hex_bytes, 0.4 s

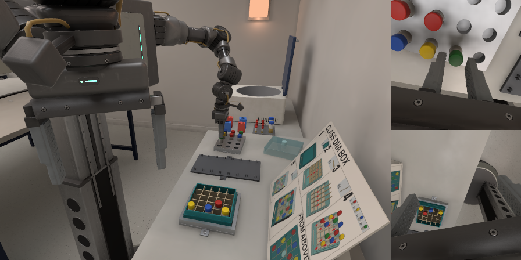R -107 150 249, 0 100 0, -98 0 -22, 110. L 113 465 1032, 0 100 0, -27 0 -96, 28. Base. Camera 1391, -1 39 92, 100 3 0

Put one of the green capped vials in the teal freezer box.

8008008008008008000007FD7FE860800800800BF7800800800
